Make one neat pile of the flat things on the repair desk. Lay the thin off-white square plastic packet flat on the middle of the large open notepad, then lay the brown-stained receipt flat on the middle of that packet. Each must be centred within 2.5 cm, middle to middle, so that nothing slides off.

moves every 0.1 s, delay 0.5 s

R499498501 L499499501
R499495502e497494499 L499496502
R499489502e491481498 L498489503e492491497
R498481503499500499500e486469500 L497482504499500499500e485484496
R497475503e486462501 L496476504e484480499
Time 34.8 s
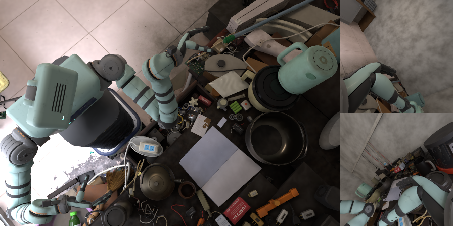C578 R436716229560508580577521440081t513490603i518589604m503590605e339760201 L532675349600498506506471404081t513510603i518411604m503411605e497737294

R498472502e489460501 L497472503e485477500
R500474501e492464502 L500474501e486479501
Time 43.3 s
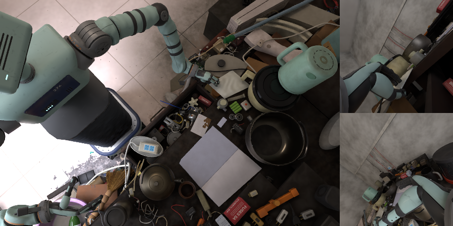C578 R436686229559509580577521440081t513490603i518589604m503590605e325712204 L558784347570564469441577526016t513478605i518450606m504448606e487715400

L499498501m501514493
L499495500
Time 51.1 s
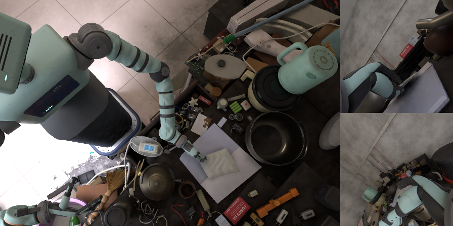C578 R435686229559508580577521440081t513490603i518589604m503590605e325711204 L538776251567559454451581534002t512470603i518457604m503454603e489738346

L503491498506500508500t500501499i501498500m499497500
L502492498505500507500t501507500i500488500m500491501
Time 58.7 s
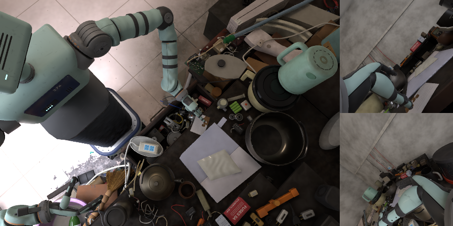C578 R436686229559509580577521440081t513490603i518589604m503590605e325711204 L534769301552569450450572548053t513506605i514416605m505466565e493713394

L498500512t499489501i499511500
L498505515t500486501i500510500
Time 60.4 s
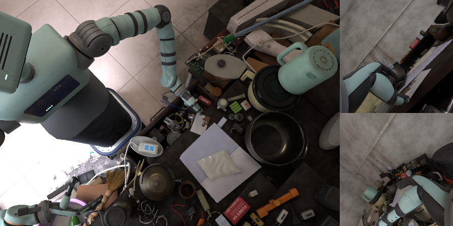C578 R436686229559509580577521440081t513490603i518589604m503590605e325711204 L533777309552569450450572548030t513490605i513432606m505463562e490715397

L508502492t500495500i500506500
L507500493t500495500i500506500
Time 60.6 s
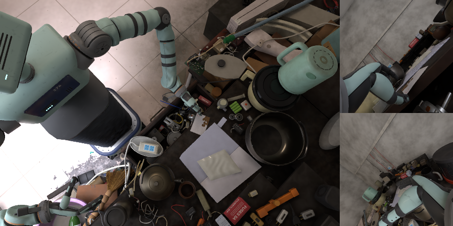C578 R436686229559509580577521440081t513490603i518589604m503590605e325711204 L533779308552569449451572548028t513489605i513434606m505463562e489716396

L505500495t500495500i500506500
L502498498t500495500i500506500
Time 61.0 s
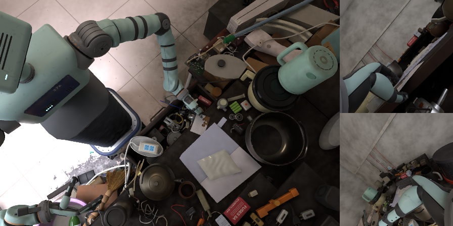C578 R436686229559509580577521440081t513490603i518589604m503590605e325711204 L537783305552569449451572548018t513484605i513442606m505463562e490721392

L498496501i501507499
L498496501i501507499
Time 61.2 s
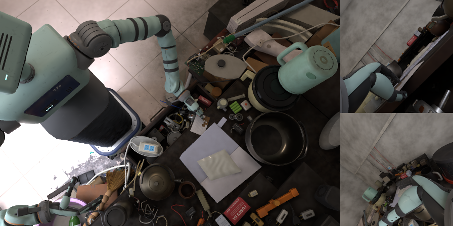C578 R436686229559509580577521440081t513490603i518589604m503590605e325711204 L538783304552569449451572548015t513481605i513445606m505463562e490722391

L498496502i501506499
L498496502
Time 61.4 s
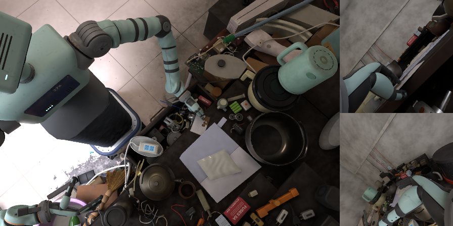C578 R436686229559509580577521440081t513490603i518589604m503590605e325711204 L538783304552569450450572548010t513479605i513449606m505463562e490722391

L498495501i501504499
L498495501t500493499
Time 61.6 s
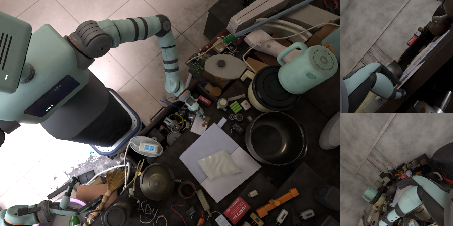C578 R436686229559509580577521440081t513490603i518589604m503590605e325711204 L538783304552569450450572548007t513478605i514454606m505463562e490721392

L499496501t500491499i500503499m500500498
L499496501i500503499m500500497
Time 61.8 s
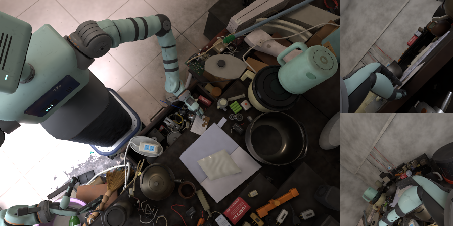C578 R436686229559508580577521440081t513490603i518589604m503590605e325711204 L538782304552569450450572548007t513479605i514456605m505463562e490721392

L499496500t500494499i500503499
L499496500t500495499i501504498m500500497
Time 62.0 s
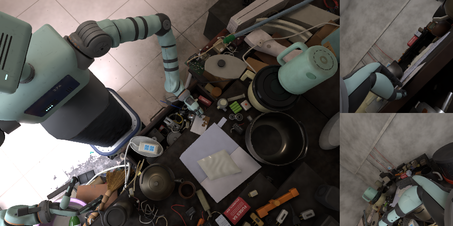C578 R436686229559508580577521440081t513490603i518589604m503590605e325711204 L537782305552569450450572548005t513479605i515459605m505463562e490720392

L500496500
hold
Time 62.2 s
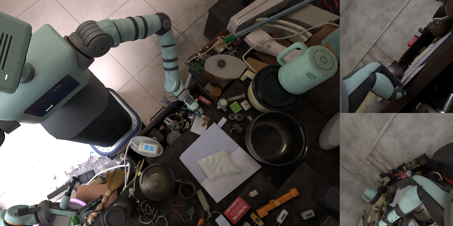C578 R436686229559508580577521440081t513490603i518589604m503590605e325711204 L537781305552569450450572548000t513474604i515461604m505463562e490720393

hold
L499498501
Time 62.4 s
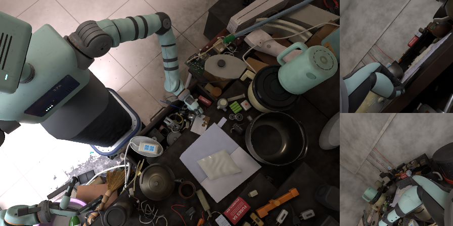C578 R436686229559508580577521440081t513490603i518589604m503590605e325711204 L537780305552569450450572548000t513472604i515461604m505463560e490719393

hold
L499498500
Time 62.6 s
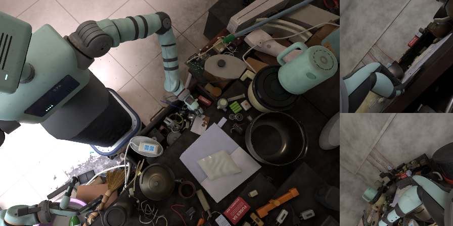C578 R436686229559508580577521440081t513490603i518589604m503590605e325711204 L537780305552569450450572548000t513472604i515460604m505463558e490719393

hold
hold
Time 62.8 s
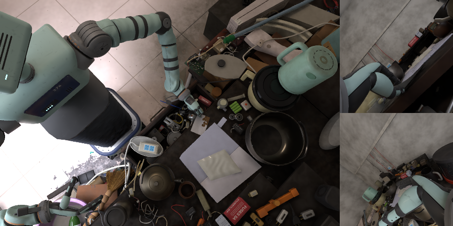C578 R436686229559508580577521440081t513490603i518589604m503590605e325711204 L537780305552569450450572548000t513471604i515460604m505463558e490719393

L496498504
L493498508
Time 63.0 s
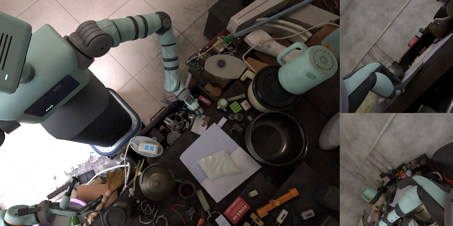C578 R436686229559509580577521440081t513490603i518589604m503590605e325711204 L537779305552569450450572548000t513471604i515460604m505463557e490719393

L492497510
L492494510
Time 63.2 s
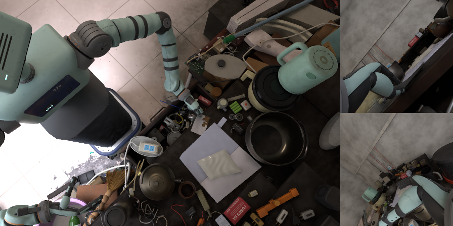C578 R436686229559509580577521440081t513490603i518589604m503590605e325711204 L537779305552569450450572548000t513471604i515460604m505463557e490719393

L494490507499500499500
L498486502498500498500
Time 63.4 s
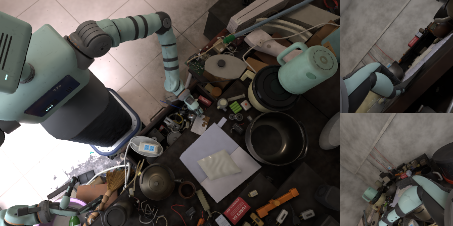C578 R436686229559509580577521440081t513490603i518589604m503590605e325711204 L537779305552569450450572548000t513471604i515460604m505463557e490719393

L499480500498500498500e504489502
L500474499497500497500e505486502
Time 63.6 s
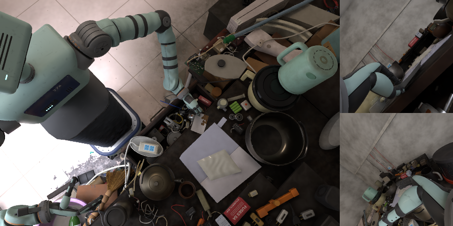C578 R436686229559508580577521440081t513490603i518589604m503590605e325711204 L535779307552569450451572548000t513471604i515460604m505463557e490718395

L504468493496500496500
L508464487495500495500
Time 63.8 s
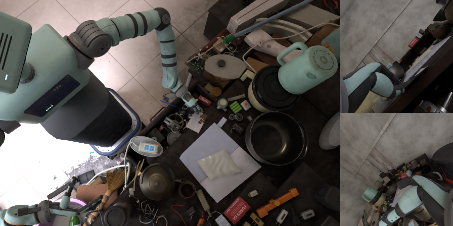C578 R436686229559508580577521440081t513490603i518589604m503590605e325711204 L534778309552569450451572548000t513471604i515460604m505463557e489717396

L509468485496500495500
L510473485497500496500
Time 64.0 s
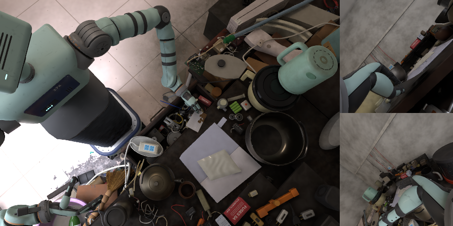C578 R436686229559509580577521440081t513490603i518589604m503590605e325711204 L534775309553567449452574547000t513471604i515460604m505463557e489715397

L508479487497500497500
L505485491497500498500
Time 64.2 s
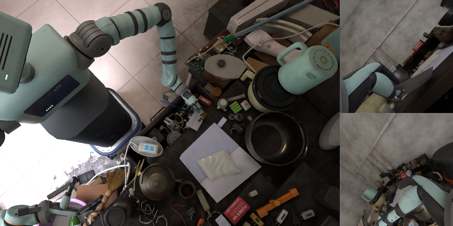C578 R436686229559508580577521440081t513490603i518589604m503590605e325711204 L535767307555564447454577545000t513471604i515460604m505463557e491710398

L502491496
hold
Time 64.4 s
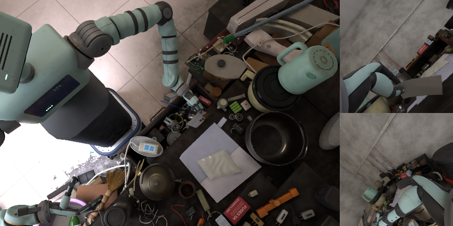C578 R436686229559508580577521440081t513490603i518589604m503590605e325711204 L537761305557561445456579542000t513471604i515460604m505463557e492709398

hold
hold
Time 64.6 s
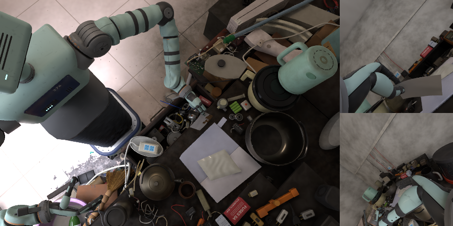C578 R436686229559508580577521440081t513490603i518589604m503590605e325711204 L539756301558558444458581541000t513471604i515460604m505463557e493708396

hold
hold
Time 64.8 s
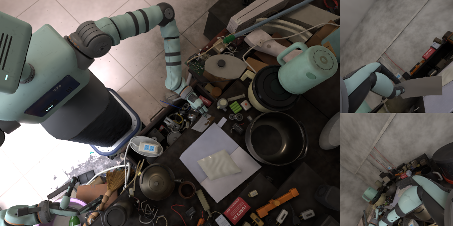C578 R436686229559508580577521440081t513490603i518589604m503590605e325711204 L540753300559557443459582539000t513471604i515460604m505463557e494708395

hold
hold
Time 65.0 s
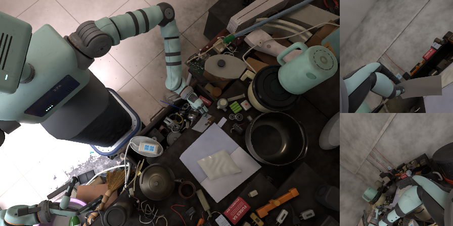C578 R436686229559509580577521440081t513490603i518589604m503590605e325711204 L540753300559557443459582539000t513471604i515460604m505463557e494708395

hold
hold
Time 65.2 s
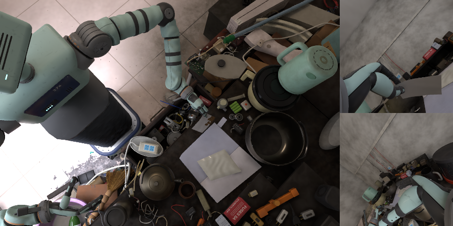C578 R436686229559509580577521440081t513490603i518589604m503590605e325711204 L540753300559557442459582539000t513471604i515460604m505463557e494708395

L500498500
hold
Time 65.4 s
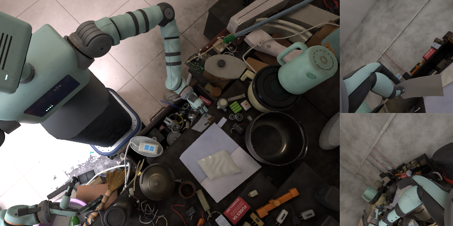C578 R436686229559509580577521440081t513490603i518589604m503590605e325711204 L540753300559557443459582539000t513471604i515460604m505463557e494708395

hold
hold
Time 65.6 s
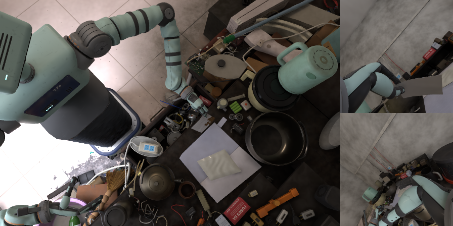C578 R436686229559509580577521440081t513490603i518589604m503590605e325711204 L540753300559557442459582539000t513471604i515460604m505463557e494708395

hold
hold
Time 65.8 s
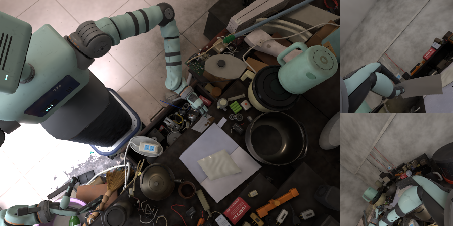C578 R436686229559509580577521440081t513490603i518589604m503590605e325711204 L540753300559557443459582539000t513471604i515460604m505463557e494708395

hold
hold
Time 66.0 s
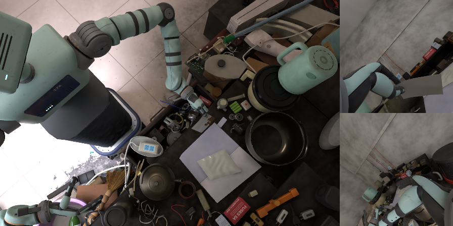C578 R436686229559509580577521440081t513490603i518589604m503590605e325711204 L540753300559557443459582539000t513471604i515460604m505463557e494708395

hold
hold
